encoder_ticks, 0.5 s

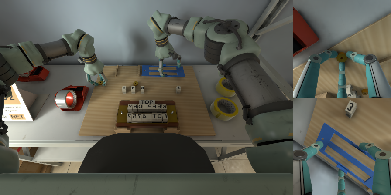R joints 96 4 -110 48 -120 113 96, 626 -118 968, -4 -30 -95, -1 95 -30, 103, tips 0 -62 147, 48 29 146, -54 28 147. L joints 88 40 -98 83 -120 97 14, 566 263 917, 0 0 -100, 100 -1 0, 28, tips 0 22 146, 19 -11 146, -19 -11 146. Torso joints 389. Base. Head 0 54. Camera 101 2 1414, 58 0 -81, 0 -100 0
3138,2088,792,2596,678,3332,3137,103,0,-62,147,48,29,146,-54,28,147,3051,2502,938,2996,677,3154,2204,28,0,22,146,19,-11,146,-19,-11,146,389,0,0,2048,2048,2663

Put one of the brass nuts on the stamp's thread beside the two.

3204,2187,859,3018,675,3388,3429,88,0,-62,147,42,29,146,-46,26,148,3114,2530,935,3094,690,3205,2179,7,0,8,140,2,-1,138,-2,-1,138,389,0,0,2048,2049,2663
